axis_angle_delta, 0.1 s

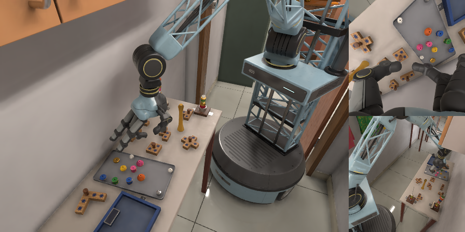R 787 23 806, 7 0 -100, 100 -4 7, 23, tips 0 -24 158, 30 124 157, 0 22 160, -30 125 157. Base. Camera 1022 551 1357, -42 -65 -63, -84 55 -1

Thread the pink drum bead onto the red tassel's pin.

position: 4.8 1.4 -2.5; rotation: -0.12 -0.18 -0.98 4.6; index: 0.0 0.0 0.0; middle: 0.0 0.0 0.0; ring: 0.0 -0.1 0.1
base: 0.0 0.0 0.0
